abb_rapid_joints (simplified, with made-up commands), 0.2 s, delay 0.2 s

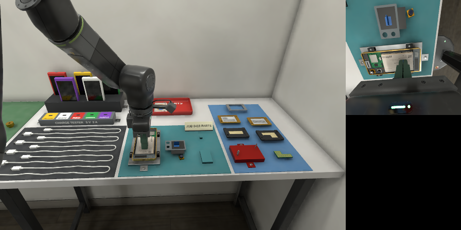R joints 18 39 98 0 43 65, 459 -202 38, 0 0 -100, -99 -12 0, 0. Torso joints 466. Base. Camera -37 -327 472, 84 6 -53, 7 -100 1
MoveAbsJ [18.4,39.2,97.9,-0.2,42.9,64.8], v10, fine, tool0;
g_MoveTo 0.1;
Set_torso [466.5];
Set_base [0.0,0.0,0.0];

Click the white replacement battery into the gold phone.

MoveAbsJ [18.3,40.0,98.2,-0.2,41.9,64.8], v20, fine, tool0;
Set_base [0.0,0.1,0.0];
